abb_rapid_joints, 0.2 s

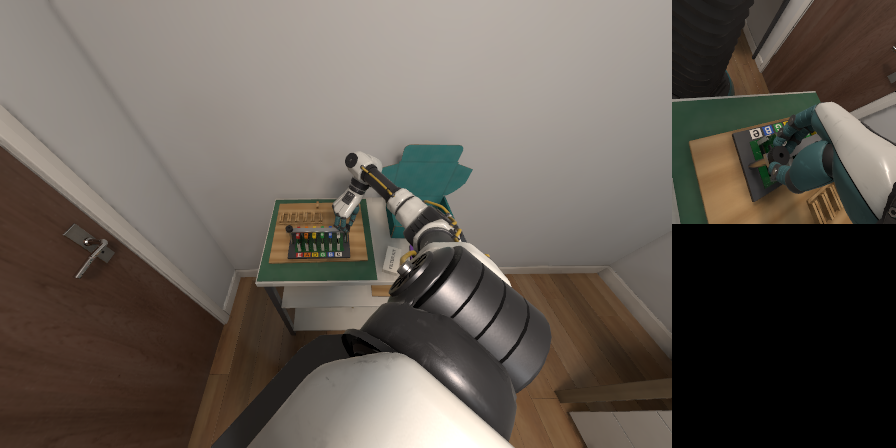R joints 16 51 73 85 -100 -95, 371 -477 126, 0 0 -100, 7 100 0, 18, tips 16 31 124, 24 63 125, 6 64 124, -10 43 56, -22 41 51. Torso joints 456. Base. Head -47 49. Camera 43 -63 753, 44 -48 -76, -74 -68 0
MoveAbsJ [16.0,50.9,73.0,85.1,-99.5,-94.6], vmax, fine, tool0;
g_MoveTo 17.7;
Set_thumb [16.1,30.9,124.4];
Set_index [24.2,63.0,125.0];
Set_middle [6.2,64.1,124.5];
Set_ring [-10.1,42.9,55.8];
Set_little [-21.7,41.4,50.9];
Set_torso [456.3];
Set_base [0.0,0.0,0.0];
Set_head [-47.4,49.4];

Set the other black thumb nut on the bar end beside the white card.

MoveAbsJ [11.0,53.9,76.6,89.6,-91.1,-86.0], vmax, fine, tool0;
g_MoveTo 2.8;
Set_thumb [16.1,50.9,117.4];
Set_index [22.2,53.0,122.0];
Set_middle [6.2,54.1,120.4];
Set_ring [-10.2,43.2,55.5];
Set_little [-21.2,41.0,51.4];
